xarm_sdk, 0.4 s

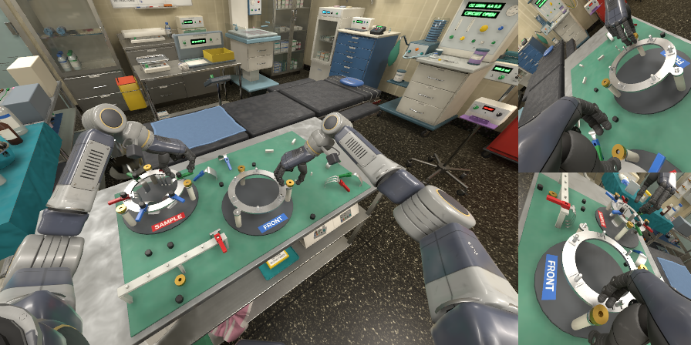R 603 -77 110, -2 -1 -100, -4 100 0, 40, tips 15 19 124, 24 74 125, 6 74 125, -10 40 65, -21 39 59. L 562 282 179, 0 0 -100, -62 78 0, 40, tips 15 -19 124, 24 -74 125, 6 -74 125, -10 -40 66, -22 -39 60. Base. Camera 118 6 605, 73 4 -68, 6 -100 0
right.set_servo_cartesian([603.2, -76.7, 110.0, -179.7, -1.1, -177.6])
right.set_gripper_position(353)
right.move_thumb(15.0, 19.2, 124.4)
right.move_index(23.8, 73.9, 125.3)
right.move_middle(6.3, 74.3, 125.5)
right.move_ring(-9.8, 40.2, 65.3)
right.move_little(-21.1, 39.1, 59.3)
left.set_servo_cartesian([562.5, 281.5, 179.0, -179.9, 0.2, -141.6])
left.set_gripper_position(350)
left.move_thumb(15.3, -19.5, 124.1)
left.move_index(23.9, -73.7, 124.8)
left.move_middle(6.4, -74.4, 124.8)
left.move_ring(-9.7, -40.2, 65.8)
left.move_little(-21.5, -39.0, 59.8)
base.move(0.0, 0.0, 0.0)

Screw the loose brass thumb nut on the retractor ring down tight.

right.set_servo_cartesian([588.9, -56.7, 111.6, -180.2, -0.1, -177.5])
right.set_gripper_position(351)
right.move_thumb(15.1, 19.2, 124.4)
right.move_ring(-9.8, 40.1, 65.3)
right.move_little(-20.7, 39.1, 59.5)
left.move_thumb(15.2, -19.6, 124.1)
left.move_index(23.9, -74.4, 124.6)
left.move_middle(6.4, -74.5, 124.8)
left.move_ring(-9.7, -40.2, 65.9)
left.move_little(-21.4, -39.0, 59.1)
base.move(0.1, 0.1, 0.0)
